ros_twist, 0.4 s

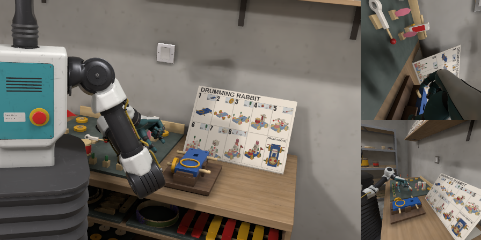R 254 -447 102, -31 -57 -76, 81 -58 10, 43, tips 15 7 124, 15 87 126, 7 43 74, -10 40 66, -21 39 60. Base. Camera -1136 -70 690, 90 -29 -32, -28 -96 9

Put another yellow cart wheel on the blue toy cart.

twist: {linear: {x: 0.213, y: 0.086, z: 0.017}, angular: {x: 0.63, y: 0.05, z: 0.20}}
gripper: {position: 0.044}
thumb: {thumb_x: 0.000, thumb_y: 0.000, thumb_z: 0.000}
index: {index_x: 0.000, index_y: 0.000, index_z: 0.000}
middle: {middle_x: 0.000, middle_y: 0.000, middle_z: 0.000}
ring: {ring_x: 0.000, ring_y: 0.000, ring_z: 0.000}
little: {little_x: 0.000, little_y: 0.000, little_z: 0.000}
cmd_vel: {linear: {x: 0.000, y: 0.000}, angular: {z: 0.000}}
